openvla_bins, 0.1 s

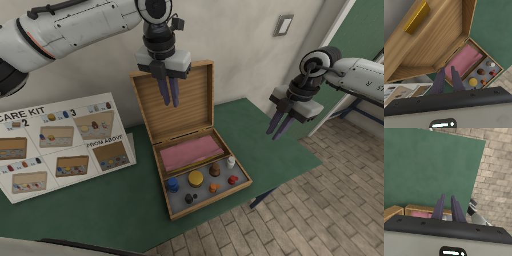R 303 22 517, 0 69 72, 38 67 -64, 20. L -68 -88 465, 2 55 84, 95 24 -18, 20. Base. Head 8 46. Camera 536, 0 -69 -72

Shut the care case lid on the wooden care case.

128 128 128 128 128 128 39 130 116 126 132 119 117 39 128 128 128 128 128
